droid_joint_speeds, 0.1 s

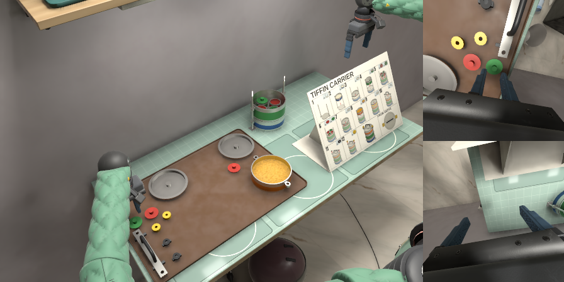R joints 111 69 -99 100 -81 99 -149, 732 -518 241, 0 0 -100, 1 100 0, 110. L joints 103 66 -108 95 -86 83 -156, 780 524 67, 0 0 -100, 7 100 0, 31. Torso joints 540. Base. Camera 65 690 946, 61 -42 -67, -62 -78 -8

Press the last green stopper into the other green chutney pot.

[0.00, 0.00, 0.00, 0.00, 0.00, 0.00, 0.00, 0.00, 0.00, 0.00, 0.00, 0.00, 0.00, 0.00, 0.00, 0.72, 0.000, 0.000, 0.000, 0.00]
